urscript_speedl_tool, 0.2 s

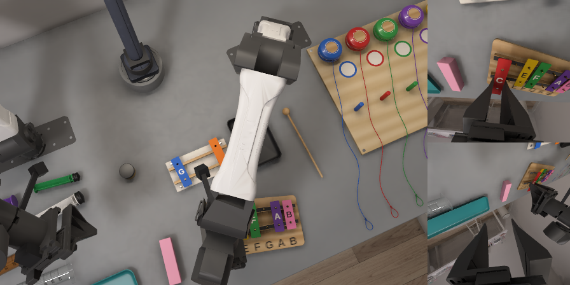R -239 779 8, 61 70 -37, 76 -38 52, 50. L 9 888 24, 1 97 -24, 99 3 16, 19. Camera 938, 0 97 23, 100 0 0

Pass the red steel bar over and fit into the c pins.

speedl(in_tool([0.000, 0.000, 0.000, 0.00, 0.00, 0.00]), a=5) # right
rq_move(85) # right
speedl(in_tool([0.018, 0.000, 0.041, -0.02, 0.10, 0.01]), a=5) # left
rq_move(225) # left
